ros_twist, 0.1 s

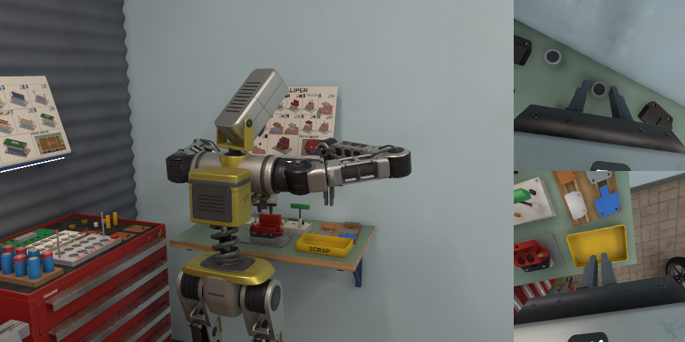R 322 -237 181, 14 1 -99, 4 -100 0, 9. L 585 132 31, 56 17 -81, 30 -95 0, 38. Base. Camera -1371 -723 651, 89 41 -20, 41 -91 -1

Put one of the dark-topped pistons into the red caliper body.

right_twist: {linear: {x: 0.000, y: 0.000, z: 0.000}, angular: {x: 0.00, y: 0.00, z: 0.00}}
right_gripper: {position: 0.009}
left_twist: {linear: {x: 0.000, y: 0.000, z: 0.000}, angular: {x: 0.00, y: 0.00, z: 0.00}}
left_gripper: {position: 0.038}
cmd_vel: {linear: {x: 0.000, y: 0.000}, angular: {z: 0.00}}
